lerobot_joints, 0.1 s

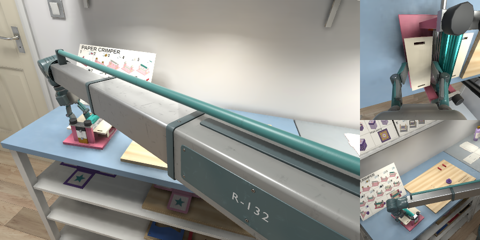R joints 32 86 267 267 -11 -100 53, 818 -537 53, -31 -3 -95, -95 -7 31, 56. Torso joints 635. Base. Camera 279 109 529, 17 -84 -52, -97 -23 5
{"j1.pos": 32.4, "j2.pos": 85.7, "j3.pos": 267.5, "j4.pos": 267.5, "j5.pos": -10.9, "j6.pos": -99.9, "j7.pos": 53.0, "grip.pos": 58, "t1.pos": 634.6, "forward.pos": 0.0, "left.pos": 0.0, "turn_left.pos": 0.0}

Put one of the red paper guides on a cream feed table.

{"j1.pos": 32.4, "j2.pos": 85.7, "j3.pos": 267.4, "j4.pos": 267.4, "j5.pos": -10.9, "j6.pos": -99.9, "j7.pos": 53.0, "grip.pos": 58, "t1.pos": 634.6, "forward.pos": 0.1, "left.pos": 0.0, "turn_left.pos": 0.0}
